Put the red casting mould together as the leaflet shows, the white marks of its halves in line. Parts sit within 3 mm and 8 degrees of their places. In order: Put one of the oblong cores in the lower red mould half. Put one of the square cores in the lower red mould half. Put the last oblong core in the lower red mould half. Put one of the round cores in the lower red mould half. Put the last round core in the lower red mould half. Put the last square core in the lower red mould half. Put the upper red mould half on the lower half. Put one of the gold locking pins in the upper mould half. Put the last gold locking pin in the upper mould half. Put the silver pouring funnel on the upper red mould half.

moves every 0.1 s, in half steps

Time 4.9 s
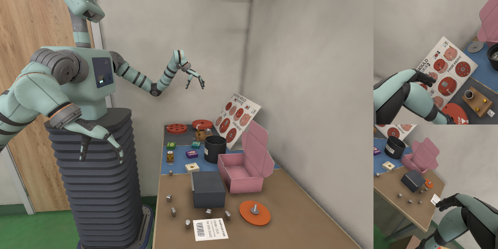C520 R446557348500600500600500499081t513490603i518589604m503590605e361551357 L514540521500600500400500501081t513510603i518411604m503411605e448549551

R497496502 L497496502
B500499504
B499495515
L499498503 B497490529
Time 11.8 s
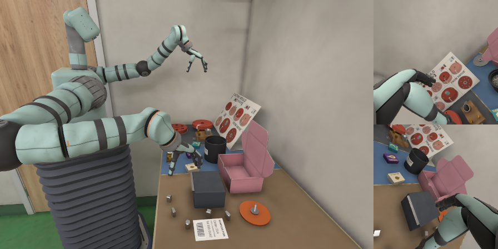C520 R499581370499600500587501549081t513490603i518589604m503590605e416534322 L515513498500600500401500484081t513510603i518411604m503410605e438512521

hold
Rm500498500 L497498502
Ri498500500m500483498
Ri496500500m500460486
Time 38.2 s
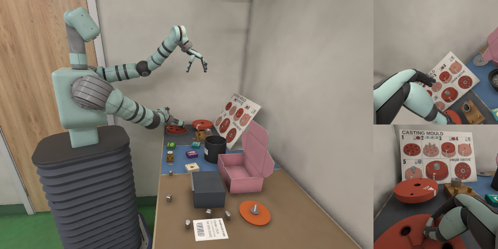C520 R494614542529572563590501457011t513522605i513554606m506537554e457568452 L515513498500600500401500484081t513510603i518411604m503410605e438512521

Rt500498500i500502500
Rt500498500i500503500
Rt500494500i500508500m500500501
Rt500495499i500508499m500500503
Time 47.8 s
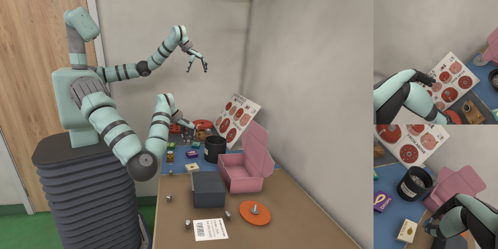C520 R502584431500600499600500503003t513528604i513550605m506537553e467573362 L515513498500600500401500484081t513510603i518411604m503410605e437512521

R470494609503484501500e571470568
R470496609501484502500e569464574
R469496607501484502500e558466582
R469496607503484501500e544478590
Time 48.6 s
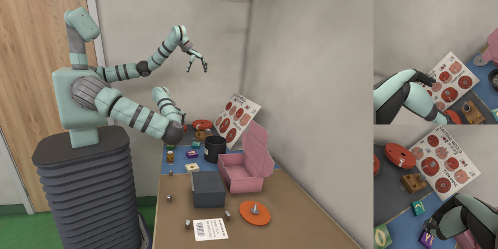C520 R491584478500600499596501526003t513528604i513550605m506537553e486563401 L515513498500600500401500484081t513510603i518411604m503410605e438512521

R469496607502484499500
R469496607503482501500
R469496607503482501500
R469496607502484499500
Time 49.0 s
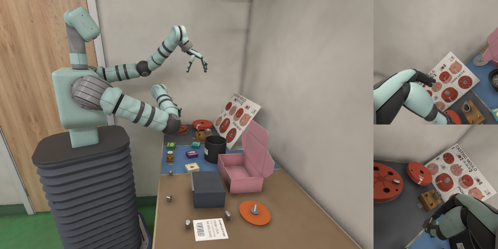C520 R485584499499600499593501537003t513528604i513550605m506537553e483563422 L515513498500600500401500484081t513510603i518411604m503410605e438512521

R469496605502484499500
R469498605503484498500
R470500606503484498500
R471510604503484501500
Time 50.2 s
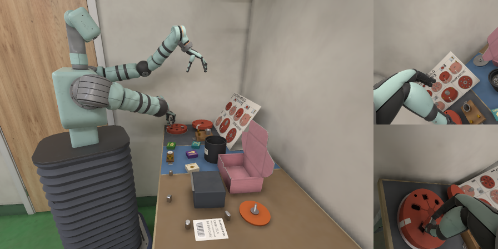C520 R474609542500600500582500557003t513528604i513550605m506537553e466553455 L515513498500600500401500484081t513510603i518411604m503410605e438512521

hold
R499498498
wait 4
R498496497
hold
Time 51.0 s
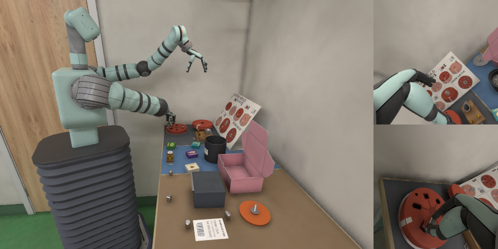C520 R474609542500600500582500557003t513528604i513550605m506537553e467553455 L515513499500600500401500484081t513510603i518411604m503410605e438512521

hold
R499500498501500497500
R497502499500502496500e497492506
R497502499e498486508
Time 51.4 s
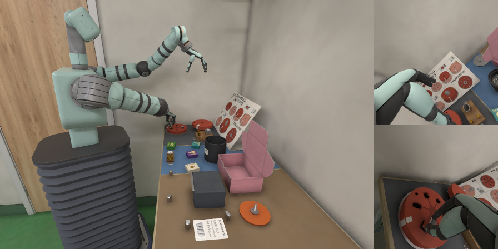C520 R474610542502600500583499556003t513528604i513550605m506537553e466552455 L515513498500600500401500484081t513510603i518411604m503410605e438512521

R497502499e498490505
R496504498e498492505
R498504497e498492505
R499506498e498492505
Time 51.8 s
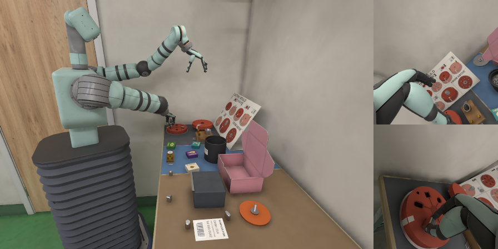C520 R474612542502600500583498556003t513528604i513550605m506537553e466550456 L515513499500600500401500484081t513510603i518411604m503410605e437512521

R499508498e498494505
R499506498e498494504
R499504498e496494505
hold
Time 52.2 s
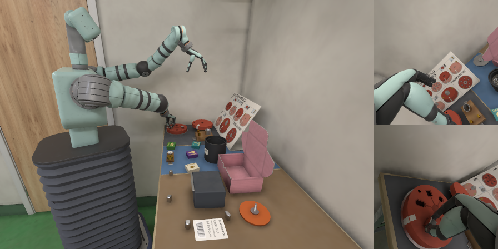C520 R474614542502600500583499556003t513528604i513550605m506537553e466549457 L515513499500600500401500484081t513510603i518411604m503410605e437512521

hold
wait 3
Rt501505498i501494498
R498496497t501500500i500499500
Rt500499500i500501500
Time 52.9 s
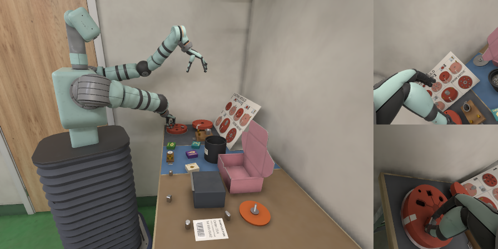C520 R474614542502600500583499556004t513527604i513551605m506537553e466549457 L515513498500600500401500484081t513510603i518411604m503410605e438512521

Rt500499500i500502500
R497496499t500498500i500502500
Rt500497500i500503500
Rt500495500i500505500m500500503
Rm500500505
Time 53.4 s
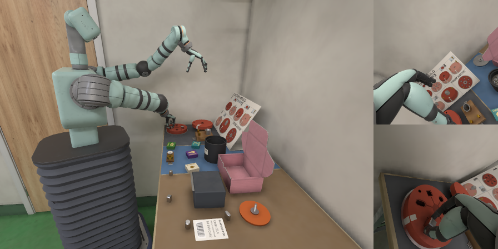C520 R474614542502600500583499556010t513524605i513555606m506537554e466549457 L515513498500600500401500484081t513510603i518411604m503410605e438512521

Rm500499506
R499494498m499500505
R499480498m499500504
R498462497m500500502
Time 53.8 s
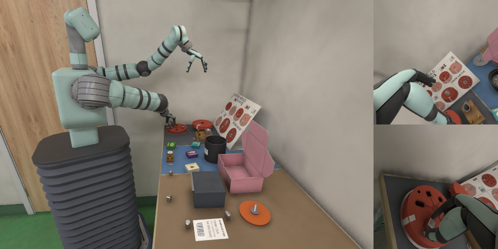C520 R474613542502600500583499556013t513521604i513558606m505536560e467548457 L515513499500600500401500484081t513510603i518411604m503410605e438512521

R501444490500498500500m500500502
R504428482500496500500t500502500i500498500
R509420463500492500500t499501500i499499500e551456464
R519420444500488500500e564452446
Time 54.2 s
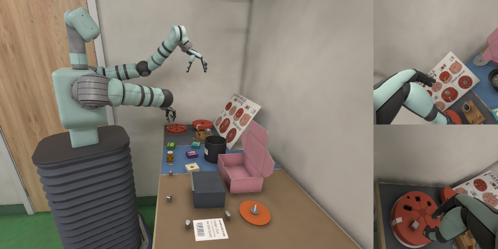C520 R475598538502600501581498559012t513522604i513557606m505536562e475540452 L515513499500600500401500484081t513510603i518411604m503410605e437512521

R524430424500486500500
R528444411498484501500
R530458403498484501500
R531470400498484501500
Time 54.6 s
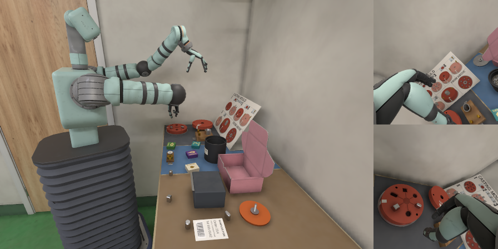C520 R481586522502600501574498567012t512522604i512557606m505536562e490533433 L515513498500600500401500484081t513510603i518411604m503410605e438512521

R532476397498486501500
R533484396498486501500
R533490396498486501500
R532494397498488501500
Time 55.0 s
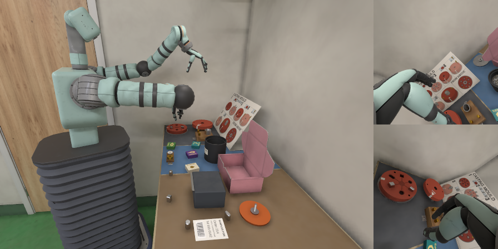C520 R488582499502600501566498575012t512522604i512557606m505536562e496530407 L515513498500600500401500484081t513510603i518411604m503410605e437512521

R532496397498490501500
R532498397498492501500e489478387
R533500396498494501500
R532498397498494501500
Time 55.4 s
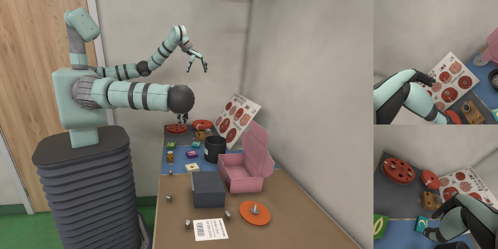C520 R497582473501600502560498580012t512522604i512557606m505536562e494526381 L515513498500600500401500484081t513510603i518411604m503410605e438512521

R532498397
R532498397498498501500
R532498397
R531498400
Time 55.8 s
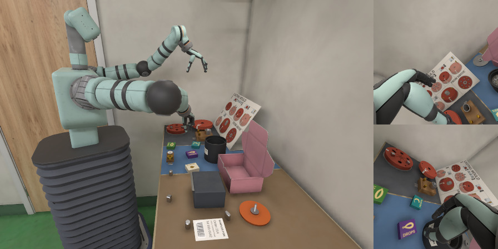C520 R505582450501600501558498581012t512522604i512557606m505536562e483520359 L515513498500600500401500484081t513510603i518411604m503410605e437512521

R531498400497504499500
R531496400497506499500
R531496400500506500500
R531498400500508500500
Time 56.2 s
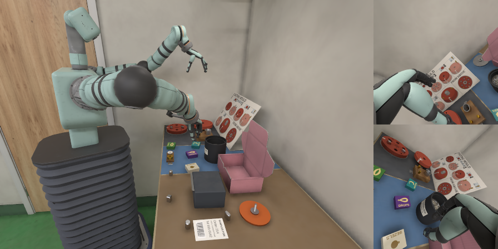C520 R512582427501600501561498579012t512522604i512557606m505536562e470511346 L515513498500600500401500484081t513510603i518411604m503410605e437512521

R533498399498510501500
R533498399498512501500
R530500398500512500500
R531502400499512498500
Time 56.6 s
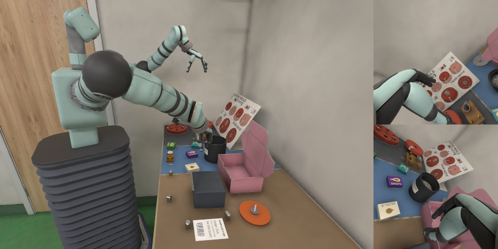C520 R520582404501600501568499573012t512522604i512557606m505536562e459504340 L515513498500600500401500484081t513510603i518411604m503410605e437512521

R531506400497514499500
R531512400498516501500
R530518403498518501500
R528526404498518501500
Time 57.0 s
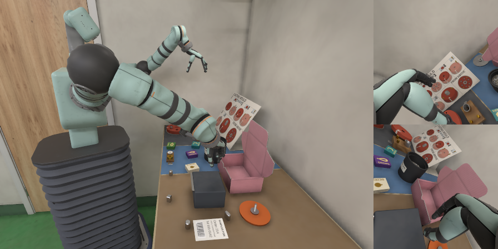C520 R528585382500600501576499564012t512522604i512557606m505536562e456502338 L515513498500600500401500484081t513510603i518411604m503410605e437512521

R528538406499518498500
R524544417499518498500
R515536446499512498500
R507526471499506498500
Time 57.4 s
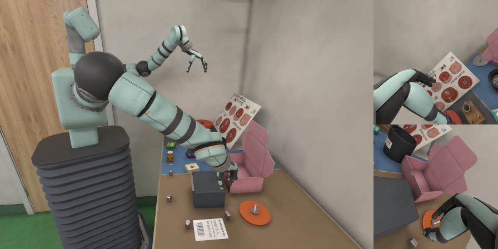C520 R533594364501600501584499555012t512522604i512557606m505536562e458505338 L515513498500600500401500484081t513510603i518411604m503410605e437512521

R503522485
R502520487498504501500
R502520487
R503522485500502500500e512522500
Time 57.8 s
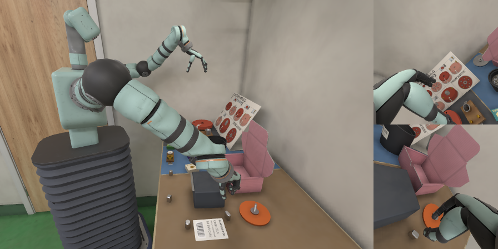C520 R535599361500600500585500553012t512522604i512557606m505536562e461509339 L515513498500600500401500484081t513510603i518411604m503410605e437512521

R503534485499504498500e505540493
R501546486e504552491
R497542490
R498530497
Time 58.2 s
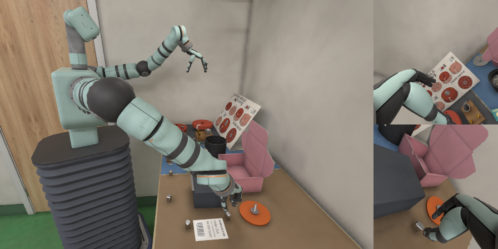C520 R536609357500600500586500551012t512522604i512557606m505536562e462517338 L515513498500600500401500484081t513510603i518411604m503410605e437512521

R497514499500500500500
R496502500
hold
hold
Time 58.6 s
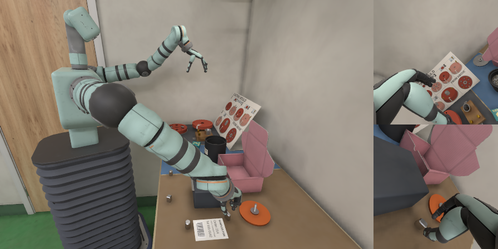C520 R536612357500600500586500551012t512522604i512557606m505536562e462519338 L515513498500600500401500484081t513510603i518411604m503410605e437512521

hold
hold
R497496502
R498494504
hold
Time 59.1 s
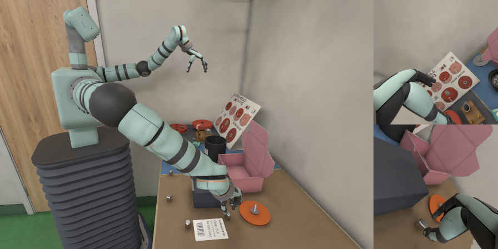C520 R536611357500600500586500551012t512522604i512557606m505536562e462519338 L515513498500600500401500484081t513510603i518411604m503410605e437512521

hold
hold
R494502506
R494508510
R495516507e501526497
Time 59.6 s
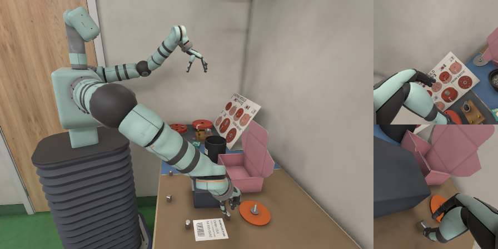C520 R535613359500600500586500551012t512522604i512557606m505536562e462520338 L515513498500600500401500484081t513510603i518411604m503410605e437512521

R495524503t500503500i500496500e497536495
R496520500t500505500i500494500
R497512502i500494500
Rt500505500i501493500
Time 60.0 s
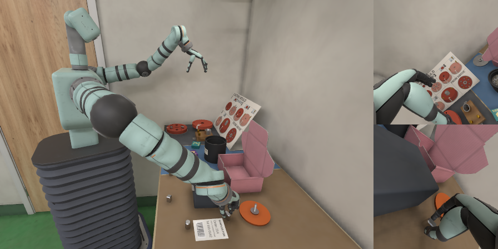C520 R535618359500600500586500551006t512526604i513552606m505536562e462525337 L515513498500600500401500484081t513510603i518411604m503410605e438512521

R498498501t500504500i501493500
Rt500504500i501493500
Rt500501500i500497499
Rt501505498i501494497
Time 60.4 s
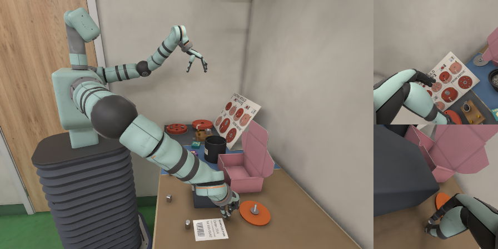C520 R535618359500600500586500551002t512528605i513548607m505536562e462525337 L515513498500600500401500484081t513510603i518411604m503410605e438512521

Rt501510496i502490495m500500497
Rt501512496i502489495
Re492516493 Le499498498
Rt501512497i502489496m500500497e479528487
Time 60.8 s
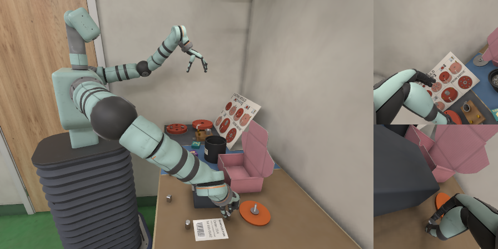C520 R535618359500600500586500551001t512528604i514547605m505536560e461526337 L515513498500600500401500484081t513510603i518411604m503410605e437512521

R496496500e479534487
Rm500500497e480536488
Re475542489
Rm500500497e471554489
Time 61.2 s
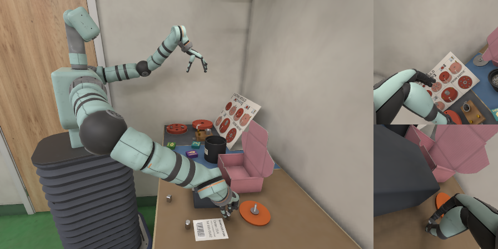C520 R535618359500600500586500551000t512529604i514547606m505537557e456534334 L515513498500600500401500484081t513510603i518411604m503410605e437512521

Re470564492
Re469572497
Rm500501498e466584505
R498494501e466594517
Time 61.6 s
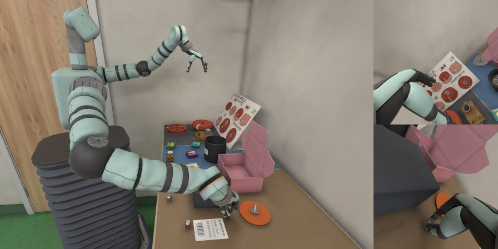C520 R535618359500600500586500551000t512529605i514547606m505537554e448549333 L515513498500600500401500484081t513510603i518411604m503410605e437512521

R498490501e476582523
R498476501e488536511
R498458504e498492497
R497436506t502511496
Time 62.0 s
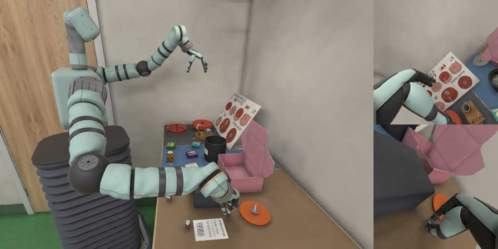C520 R535613359500600500586500551001t512529605i514547606m505538553e445558334 L515513498500600500401500484081t513510603i518411604m503410605e437512521

R494418510500498500500
R490404519500496500500
R488398532502494499500
R484402548500492500500
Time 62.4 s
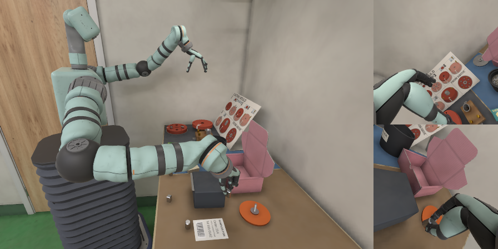C520 R534594363501600500585499553001t512529604i514547606m505538553e444545330 L515513498500600500401500484081t513510603i518411604m503410605e437512521

R478414563501490502500
R474432579501490502500
R469450591500492500500
R466468599502492499500
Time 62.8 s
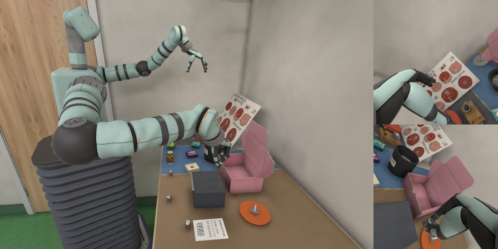C520 R529579380500600499581500559001t512529604i514547606m505538553e447534329 L515513498500600500401500484081t513510603i518411604m503410605e437512521

R464484603503492501500t503511497
R463492606503490501500e538478518 Le501498497
R465496605502490499500e545480523 Le501498497
R465496605500492500500e551486529 Le501500497
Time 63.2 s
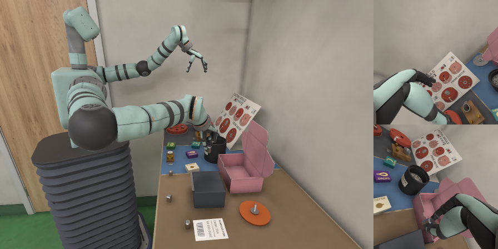C520 R521578403501600500577500564001t513529604i514547606m505538553e455528333 L515513498500600500401500484081t513510603i518411604m503410605e437512521

R463496606501492502500e556508535 Le501498497
R464496607503490501500e557540539
R464496607503490501500e561558551
R464496607502492499500e563564563
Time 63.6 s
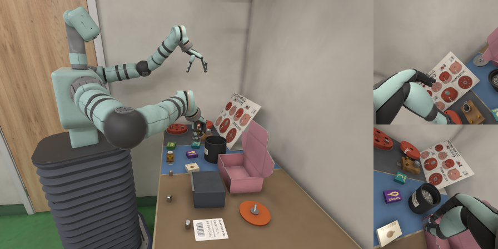C520 R514578426500600500573501569001t514529605i514547606m505538553e468535342 L515513498500600500401500484081t513510603i518411604m503410605e437512521

R466494606502492499500
R465496605502490499500
R463496606500490500500
R463494606500492500500
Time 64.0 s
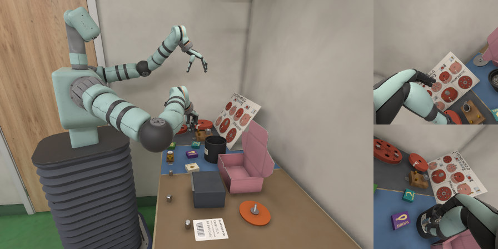C520 R507578449500600499568500573001t514529605i514547606m505538553e481546360 L515513498500600500401500484081t513510603i518411604m503410605e437512521

R464496603503492501500
R464496603503490501500
R464496603502490499500e526528607
R464496603502492499500
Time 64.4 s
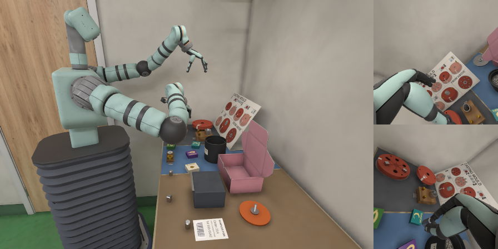C520 R499577473500600500563500578001t514529605i514547606m505538553e489552383 L515513498500600500401500484081t513510603i518411604m503410605e437512521

R464496603500492500500
R464496603500492500500
R464496603502492499500
R464496603503492501500
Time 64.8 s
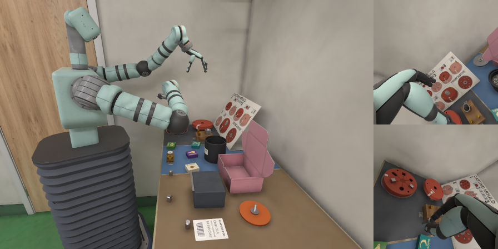C520 R493577493500600499559501581001t514529605i514547606m505538553e491553406 L515513498500600500401500484081t513510603i518411604m503410605e437512521

R464498603503492501500
R467498604502492499500
R466496602502492499500
R466496602503492501500
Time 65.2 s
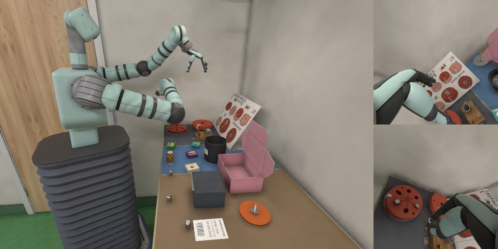C520 R485577516500600499554501584001t514529605i514547606m505538553e486551429 L515513498500600500401500484081t513510603i518411604m503410605e437512521

R466500602503492501500
R467510601503492501500
R469528596503492501500
R473550582502492499500
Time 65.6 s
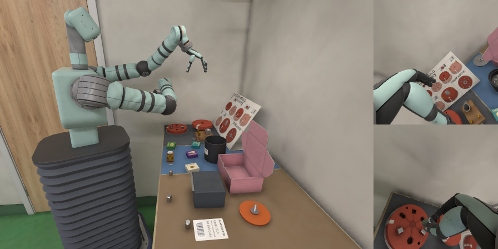C520 R477581542499600499547501588001t514529605i514547606m505538553e475548449 L515513498500600500401500484081t513510603i518411604m503410605e437512521

R479570565502492499500
R485582543e461502536
R493582525504498500500e474494524
R499572510e481496515
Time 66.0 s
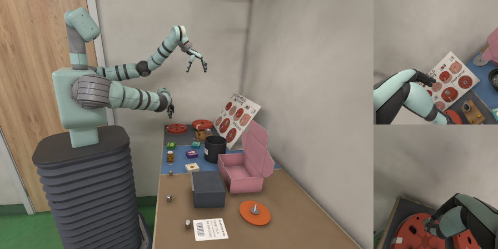C520 R473596553500600499544501590001t514529605i514547606m505538553e466548458 L515513499500600500401500484081t513510603i518411604m503410605e437512521

R501558502e485500511
R502544499e487500510
R502528496e491500508
R500510496e495500503
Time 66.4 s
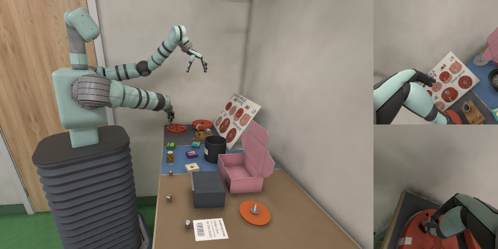C520 R473609554500600500544500590001t514529605i514547606m505538553e463547460 L515513499500600500401500484081t513510603i518411604m503410605e437512521

R498500497
hold
hold
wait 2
R500496496t500512496
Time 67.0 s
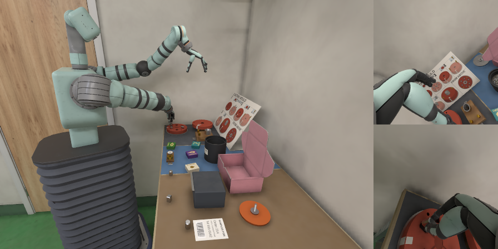C520 R473609554500600500544500590001t514529605i514547606m505538553e463547460 L515513499500600500401500484081t513510603i518411604m503410605e437512521

R499496494
hold
hold
R498500497498502497500
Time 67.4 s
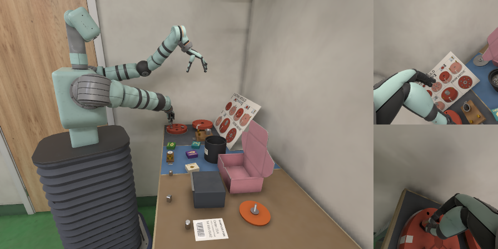C520 R473610553500600500544500590001t513529604i514548606m505538553e463548460 L515513498500600500401500484081t513510603i518411604m503410605e437512521

R498502497497506495500e490494510
R496502498497506495500
R496502498
R498504497e496498505
